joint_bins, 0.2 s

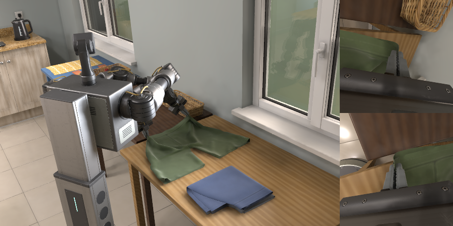R joints 94 -9 -122 105 -62 -24 -39, 456 12 798, 34 5 -94, 84 -47 28, 3. L joints 87 -14 -114 50 -40 -13 39, 699 -133 854, 55 -29 -78, 69 -37 62, 3. Torso joints 705. Base. Camera -1107 -1103 1836, 77 47 -43, 48 -87 -8

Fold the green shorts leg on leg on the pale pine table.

127 128 128 127 128 127 127 0 127 127 128 126 129 128 127 0 129 128 128 128
